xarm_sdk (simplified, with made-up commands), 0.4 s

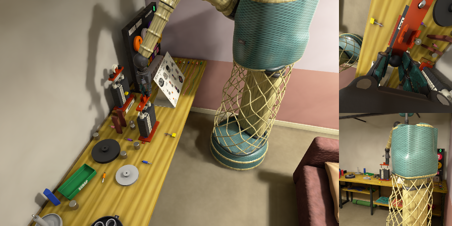R 842 -160 313, 0 1 -100, 73 -68 0, 28. Base. Camera 1274 907 1194, -35 -64 -69, -84 54 -7
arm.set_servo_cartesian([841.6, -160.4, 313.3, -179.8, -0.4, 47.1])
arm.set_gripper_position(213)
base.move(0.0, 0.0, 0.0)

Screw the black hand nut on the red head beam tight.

arm.set_servo_cartesian([842.0, -160.1, 312.0, -179.8, -0.3, 25.1])
arm.set_gripper_position(4)
